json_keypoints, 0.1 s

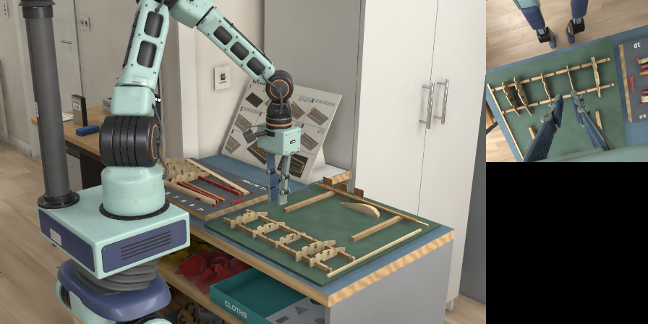R 418 -40 113, 0 1 -100, -1 100 1, 21. Base. Camera -592 -1081 701, 62 72 -33, 76 -65 -1
{"arm": {"points": [417.3, -40.9, 232.9, 417.8, -60.3, 112.7, 417.3, -19.3, 113.1]}, "base": [0.0, 0.0, 0.000]}

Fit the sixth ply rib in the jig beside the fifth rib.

{"arm": {"points": [413.8, -91.1, 232.9, 414.2, -111.4, 112.8, 413.8, -70.4, 112.9]}, "base": [0.1, 0.0, 0.000]}
